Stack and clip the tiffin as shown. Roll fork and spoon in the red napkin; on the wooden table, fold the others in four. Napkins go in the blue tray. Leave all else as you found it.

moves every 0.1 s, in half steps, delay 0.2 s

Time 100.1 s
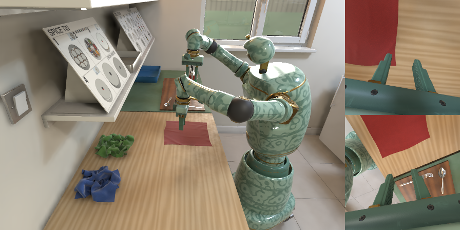C528 R526605546500600500402500521034e559569608 L513642479500600500482500402041e561589425

hold
hold
hold
hold
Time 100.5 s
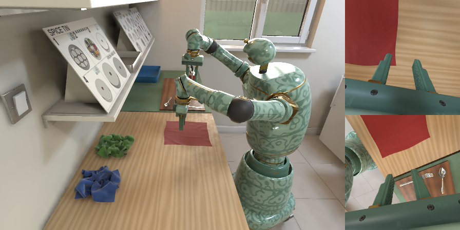C528 R526605546500600500402500521034e559569608 L513642479500600500482500402041e561589425

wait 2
R498500510 L502498498
R494502522 L504496496
R489506540500498500500 L508496492500498500500
R483508554500496500500 L512494488
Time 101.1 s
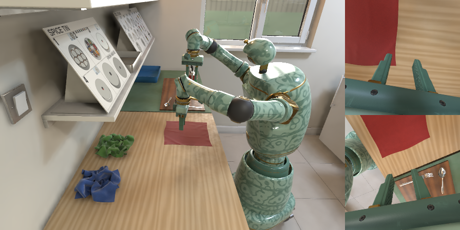C528 R526605548500600500402500521034e560570610 L513642479500600500482500402041e561589425

R477510570500496500500 L514492486500496500500
R476512580500496500500 L514492484500496500500
R476512584 L516492484500496500500
R474512585500496500500 L516492484500496500500
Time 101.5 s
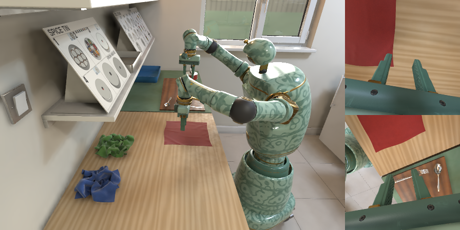C528 R521608562500600499402500518034e562572619 L516641476500600500484500401041e563589422

R474512583 L516492482500496500500
R474512585502496502500 L516492482500496500500
R474512585502496502500 L514492482
R474512583500496500500 L516492482498496500500
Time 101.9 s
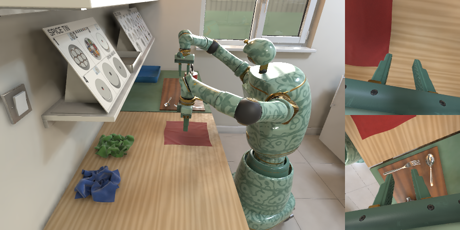C528 R515611580500600499401500515034e566574628 L519640472500600500487500401041e567588418

R474516583500496500500 L516492480
R473518579 L518492480500496500500
R471528571 L524490478500494500500
R469540559502500500497 L532490475500494500500
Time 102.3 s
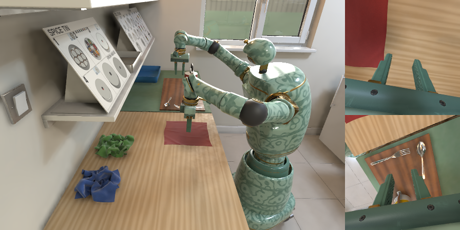C528 R509614597500600499401500513034e569576634 L522638468500600500489500401041e570587414

R465554547 L539490471500494498500
R465564537502502502500 L545492467500492498500
R465570529500504502500 L547492465500492500500
R468574523500506502500 L549492467500492500500
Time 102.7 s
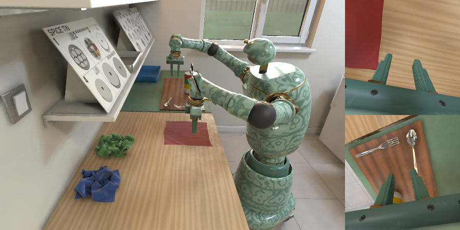C528 R502624607501600500401501513031e567582636 L529636463500600500494500400041e577587408

R472580519 L549492471
R478582514 L548494475498496498500
R486574508500502502500 L540496481
R492564504 L532498487
